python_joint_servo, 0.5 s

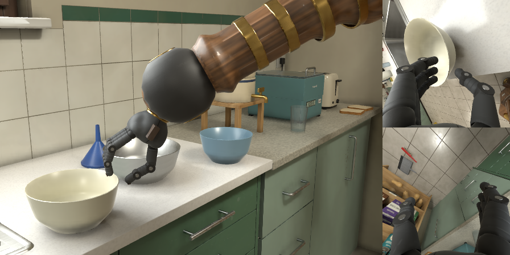R joints 53 0 61 0 -114 -90, 699 -236 205, 0 0 -100, 0 100 0, 126, tips 0 -75 145, 23 74 147, 0 74 147, -23 74 147. L joints -9 60 99 26 -97 107, 393 659 109, -10 57 -82, 14 -81 -57, 34, tips 0 27 145, 23 -25 146, 0 -25 146, -23 -25 146. Torso joints 916. Camera -453 584 408, 97 -9 -23, -10 -100 0
right.servo_j([0.921, 0.000, 1.073, 0.000, -1.994, -1.571])
right.gripper.move(0.126)
right.move_thumb(0.000, -0.075, 0.145)
right.move_index(0.023, 0.074, 0.147)
right.move_middle(0.000, 0.074, 0.147)
right.move_ring(-0.023, 0.074, 0.147)
left.servo_j([-0.150, 1.055, 1.736, 0.456, -1.692, 1.870])
left.gripper.move(0.034)
left.move_thumb(0.000, 0.027, 0.145)
left.move_index(0.023, -0.025, 0.146)
left.move_middle(0.000, -0.025, 0.146)
left.move_ring(-0.023, -0.025, 0.146)
torso.move(0.916)

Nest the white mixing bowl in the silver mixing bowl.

left.servo_j([-0.141, 0.993, 1.675, 0.391, -1.647, 1.833])
left.gripper.move(0.018)
left.move_thumb(0.000, 0.018, 0.145)
left.move_index(0.023, -0.017, 0.146)
left.move_middle(0.000, -0.017, 0.146)
left.move_ring(-0.023, -0.017, 0.146)
